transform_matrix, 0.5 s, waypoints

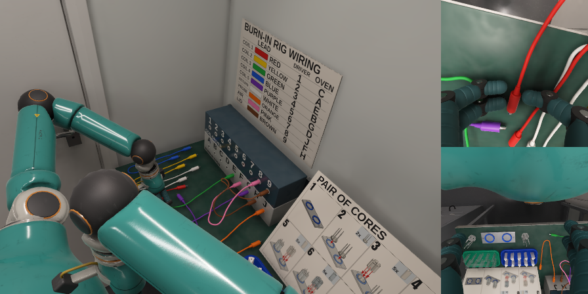R 197 -64 326, 1 0 -100, 0 100 0, 126, tips 0 -75 146, 12 74 147, -12 74 147. L 402 362 1, 13 -1 -99, -14 99 -2, 18, tips 0 18 130, 12 -17 130, -12 -17 131. Base. Camera 169 -317 840, 43 63 -64, 85 -52 6
right matrix: -1.000 0.001 0.005 0.197 0.001 1.000 0.000 -0.064 -0.005 0.000 -1.000 0.326; gripper: 0.126; thumb: 0.000 -0.075 0.146; index: 0.012 0.074 0.147; middle: -0.012 0.074 0.147
left matrix: -0.981 -0.142 0.135 0.402 -0.144 0.990 -0.006 0.362 -0.132 -0.025 -0.991 0.001; gripper: 0.018; thumb: 0.000 0.018 0.130; index: 0.012 -0.017 0.130; middle: -0.012 -0.017 0.131
base: 0.000 0.000 0.000

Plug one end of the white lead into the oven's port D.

right matrix: -1.000 0.001 0.005 0.197 0.001 1.000 -0.001 -0.063 -0.005 -0.001 -1.000 0.326
left matrix: -0.982 -0.134 0.134 0.425 -0.136 0.991 -0.008 0.372 -0.132 -0.026 -0.991 0.021; thumb: 0.000 0.017 0.130; index: 0.012 -0.017 0.131
